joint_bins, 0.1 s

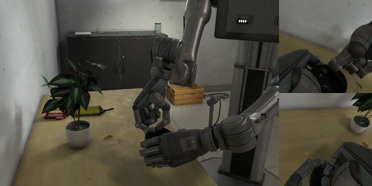R joints 38 -1 87 -7 -107 94, 730 -151 882, 18 51 -84, 22 -85 -47, 0, tips 21 42 128, 22 64 130, 7 52 85, -12 48 76, -26 47 68. L joints 52 -6 28 70 -58 -21, 717 -155 837, -43 -73 -53, -86 51 0, 78, tips 18 -4 148, 25 -100 149, 5 -100 149, -15 -96 145, -32 -106 130. Torso joints 773. Camera 1338 160 1246, -80 -49 -33, -53 85 1

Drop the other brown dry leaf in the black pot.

128 128 128 128 128 128 1 128 127 128 128 128 128 128 128 128 128 128 128 128 128 128 128 128 128 128 128 128 141 128 128 128 128 128 128 128 128 128 128 128 128 128 128 128 128
